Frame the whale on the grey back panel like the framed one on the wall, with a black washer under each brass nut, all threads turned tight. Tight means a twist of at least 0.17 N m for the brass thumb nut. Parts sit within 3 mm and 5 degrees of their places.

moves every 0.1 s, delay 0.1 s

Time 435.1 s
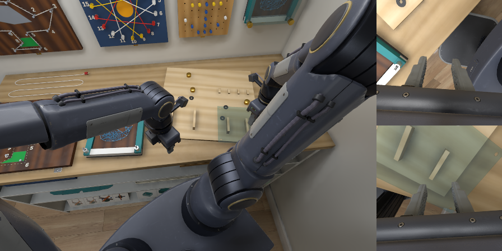C558 R565651350500600500578500562040e549534299 L482640322500600499561499421040e432545273 E464558

R529501502500469499500 L542511536501522500500
R529500502500470500500 L541511535501521500500
R529500502500470500500 L541511535501521499500
R529501502501471500500 L541511535501521499500
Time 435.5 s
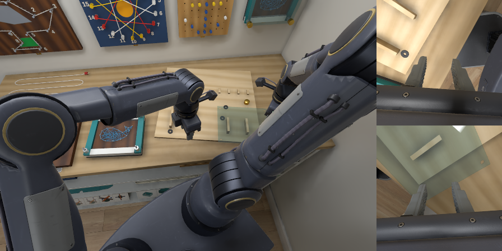C558 R577651351499600499545501589040e558537299 L499645337500600499534499406040e445558288 E464558

R529504501501471499500 L542512536501522499500
R524513501500475499500 L541512536501522500500
R519521500500480500500 L540514535501521500500
R510522500500489500500 L532520527501516500500
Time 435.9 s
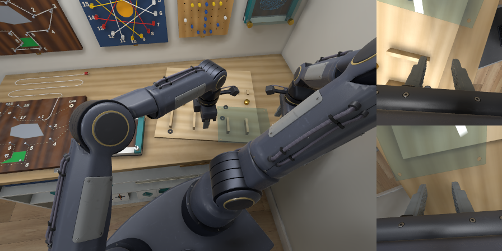C558 R587657352500600500511500599040e569543298 L516651352500600499503499400040e462577297 E464558

R503516499 L521526518501511500500
R499508499 L510524509501506499500
L503517502
R499499498 L499509499
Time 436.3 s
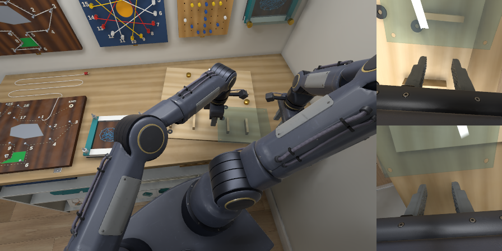C558 R588661352500600500508500600040e573546299 L522660356500600500493500400040e470588299 E464558

L499502499
hold
R500499499
hold
hold
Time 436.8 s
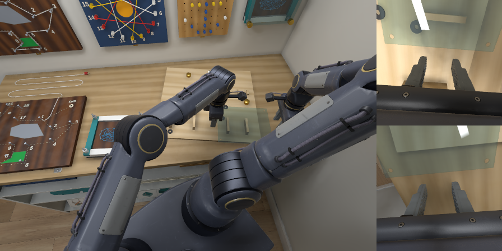C558 R588661352500600500508500600040e573546299 L522661357500600500493500400040e470588299 E464558

R499499498
hold
R499499498
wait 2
R497503500500499500500 L502504499
R496508501 L504509499
R495512501 L505513499
R496512500501500500500 L504512498
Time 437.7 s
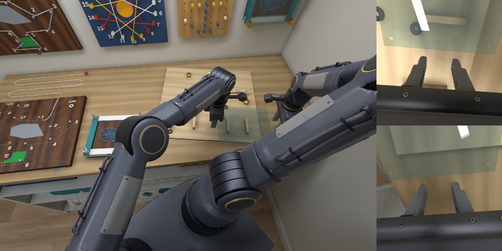C558 R587663352500600499507501600040e575548300 L523663357500600500493500400040e472591299 E464558

R494507500 L504508498
R495502499e505504500 L505502498
R494499499e504503498 L505499498
R495499499e504503498 L504499498
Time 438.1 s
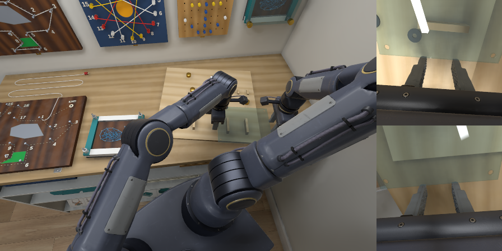C558 R585666352500600500507500600040e577549300 L525666357500600500493500400041e474593299 E464558

Re503503499 L504499498500500500500
hold
hold
hold
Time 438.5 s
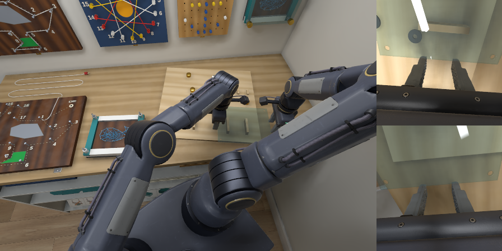C558 R585666352501600500507500600040e577550299 L525666357499600500493500400041e475594299 E464558

R494493499 L505493497
R493485499 L505485497
R490475499 L502474497
R484470499 L496468496500499498500
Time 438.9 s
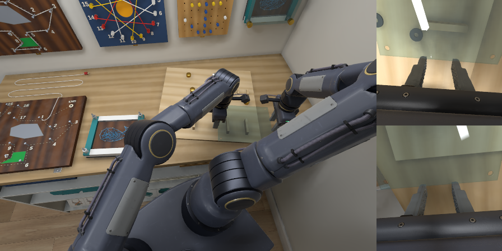C558 R584661352501600500507500600040e573546298 L524661357498600500493500400041e474591298 E464558

R469476498500499502500 L481474495
R454486497 L466485493
R444494497500498502500e473486506 L456494492500498498500
R441497496e475489507 L453496491e452476500
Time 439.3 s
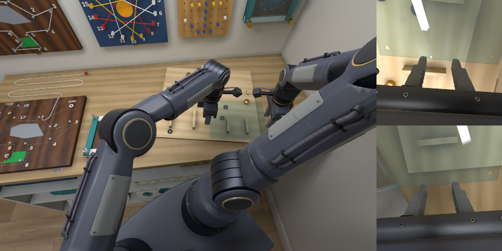C558 R570654352501600500506500600040e561539298 L510655356498600500494500400041e460579298 E464558

R440499496500498502500e481492506 L452497492500498498500
R441500496500498502500e487496505 L453498492
R440499496e494499505 L453498492500498498500
R440499496500498502500e501502507 L453498492
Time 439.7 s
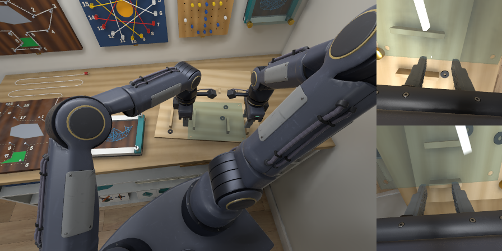C558 R549654351502600500504500600040e555536300 L489655353498600501496500400041e441571296 E464558

R440499496 L453497492499498498500
R441499496500498502500 L454498492
R441499496 L453498492500498498500
R441499496501498503500 L453498492
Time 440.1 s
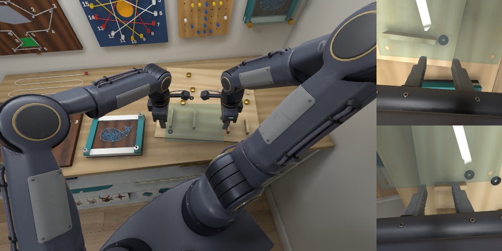C558 R527654350502600499502501600040e559540306 L467655351499600500498500400041e426566292 E464558

R440499496501498503500 L453498492500498498500
R439499496e501522544 L452498492
R440499497500498502500e496526550 L453498493500498498500
R440498497e495535556 L452498493
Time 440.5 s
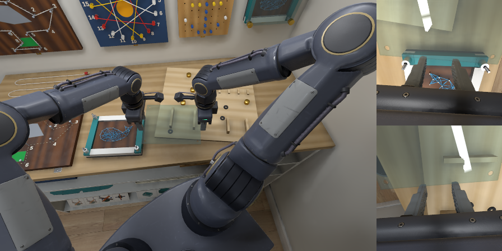C558 R506655349502600500500500600040e561548323 L445655349499600500500500400041e413563285 E464558

R440498496500498503500e492543559 L453499493500498498500
R442498496e485546557 L455499493
R454498496e483537542 L467499494
R467498497e486529529 L480498496
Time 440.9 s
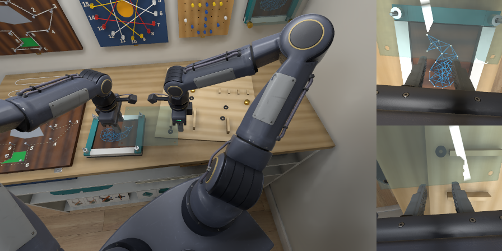C558 R486655347502600500498500600040e557564343 L426655347499600500502500400041e403563279 E464558

R475498498500499502500e490529525 L488498497500499499500
R476498498e493542529 L489498497
R476499497500499502500e493566536 L489499497
R477498498e490591538 L489499497
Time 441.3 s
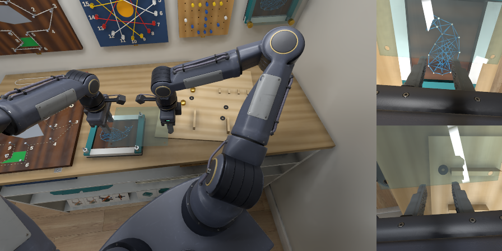C558 R478655347502600500497500600040e553581355 L418655346498600499502499400041e400563277 E464558

R482498499e483606531 L489498498
R489499499500500503500e484588517 L489498498501499497500e494502497
R495499499e491546505 L487498497e490503494
L483498496
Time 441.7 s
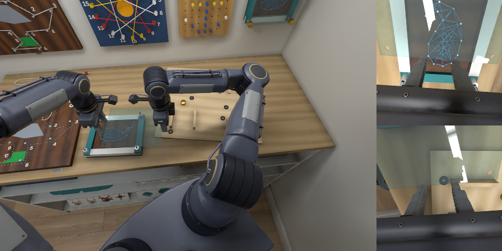C558 R474654347500600500497500600040e548613363 L413654345500600500503500400040e397564275 E464558

R500499499 L480500496
L484500497500499500500
L491500498
hold
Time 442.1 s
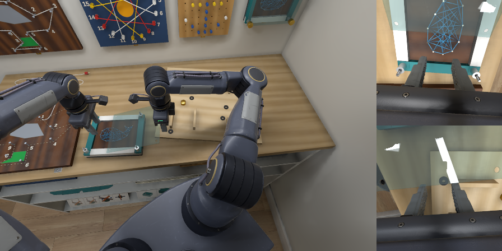C558 R474654347500600500497500600040e548613363 L406654345500600500504500400040e395565273 E464558

R500499499500501500500
hold
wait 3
L501499499
hold
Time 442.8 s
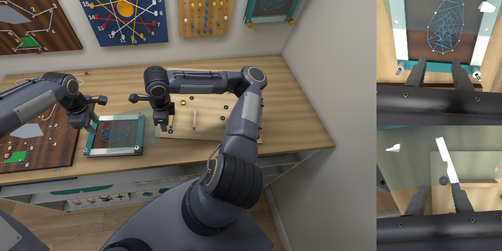C558 R474654347500600500498500600040e548613363 L406654345500600500504500400040e395565273 E464558

hold
hold
R506497499e507491497 L503504498500500497532
R513493499e517479494 L507509497501500494500
R518484499e523465490 L510513497501500492500
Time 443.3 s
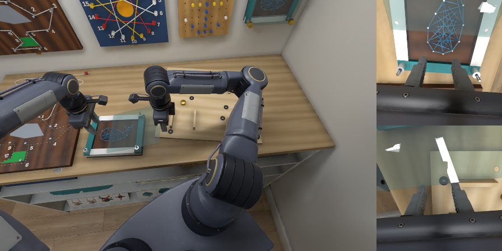C558 R475653347500600500498500600040e552609362 L407655344503600500504500400040e393566273 E464558

R518475499e524455486 L511514497501500491500
R517467500e522448481 L511515496500499491500
R514464500e518451479 L508512497500499493500
R511468499e512464483 L505506498500500495500
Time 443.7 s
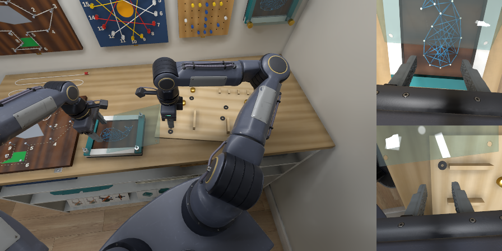C558 R482643348500600500498500600040e561590355 L412662343515599501505500400072e390570273 E464558

R507478499
R504490499
R501497499
hold
